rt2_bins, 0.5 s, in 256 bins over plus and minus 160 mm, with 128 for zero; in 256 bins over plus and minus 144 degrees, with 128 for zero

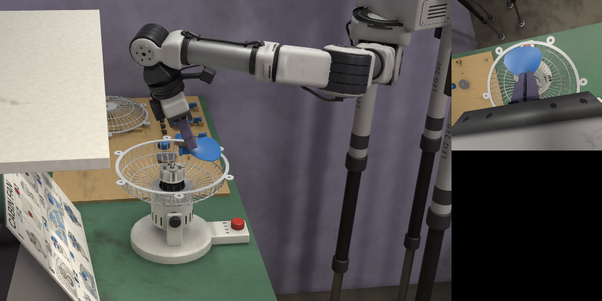R 717 7 237, -34 11 -94, 32 95 0, 3. Base. Camera 1358 1205 930, -46 -76 -46, -87 50 4

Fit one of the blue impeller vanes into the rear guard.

0 129 130 112 128 128 127 255 128 128 128
